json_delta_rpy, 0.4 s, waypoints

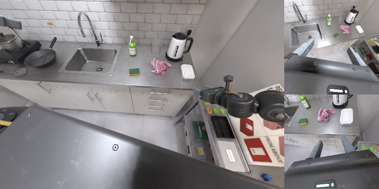R 537 -192 276, 71 40 -58, 49 -87 0, 60. L 315 470 620, 78 -14 -61, -23 -97 -7, 110. Base. Head 17 57. Camera 124 21 727, 52 16 -84, 29 -96 0

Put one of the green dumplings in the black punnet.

{"right": {"position": {"x": -5.2, "y": 0.0, "z": 2.7}, "rotation": {"roll": 0.0, "pitch": -0.3, "yaw": 0.0}}, "left": {"position": {"x": -7.0, "y": 0.1, "z": 1.7}, "rotation": {"roll": 0.0, "pitch": -0.3, "yaw": 0.0}}, "base": {"forward": -1.0, "left": 0.0, "turn_left": -2.4}, "head": {"pan": 0.1, "tilt": 0.0}}
